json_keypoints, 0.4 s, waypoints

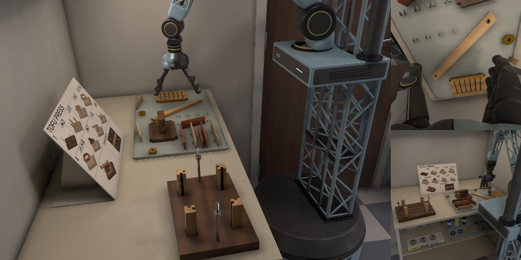R 598 -163 109, 0 -2 -100, 95 -30 1, 152, tips 0 -93 176, 30 91 178, 0 91 178, -30 91 178. Camera 752 1290 687, -13 -87 -48, -98 18 -4
{"arm": {"points": [598.2, -160.6, 229.3, 516.0, -137.3, 108.8, 680.2, -189.6, 109.9], "thumb": [0.0, -92.7, 176.0], "index": [30.3, 90.8, 178.2], "middle": [0.0, 91.0, 178.1], "ring": [-30.3, 90.8, 178.2]}}

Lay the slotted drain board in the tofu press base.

{"arm": {"points": [616.0, -313.1, 191.0, 530.4, -309.2, 70.6, 702.5, -317.9, 71.4], "thumb": [0.0, -93.2, 176.0], "middle": [0.0, 90.9, 178.2], "ring": [-30.3, 90.7, 178.2]}}
